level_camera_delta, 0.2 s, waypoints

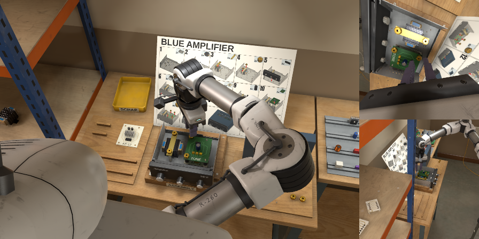R -3 849 659, 0 100 1, -36 0 93, 23. Base. Camera 961, -3 77 63, 100 4 0

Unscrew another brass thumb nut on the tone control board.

R500516500500499500500
